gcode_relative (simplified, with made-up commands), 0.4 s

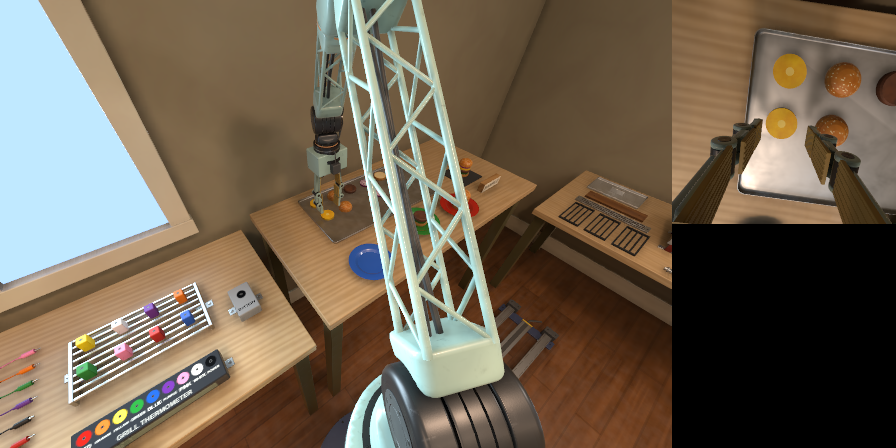R 750 -294 73, 0 -1 -100, 0 -100 1, 67. Camera 47 163 765, 59 -41 -69, -57 -82 0

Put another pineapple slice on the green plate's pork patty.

G91 G1 X2.2 Y3.7 Z-14.0
